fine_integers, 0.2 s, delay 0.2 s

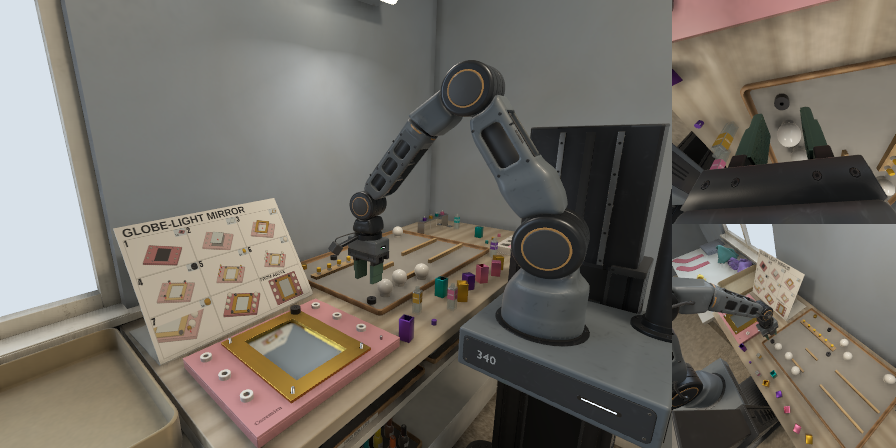R 120 -389 85, 1 0 -100, 0 -100 0, 40. Base. Camera 766 179 450, -66 -70 -25, -72 69 -3
12027,-38870,8537,31395,70,105,3982,0,0,0

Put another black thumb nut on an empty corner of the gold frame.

10643,-38383,7170,31378,24,60,3982,-2,0,0
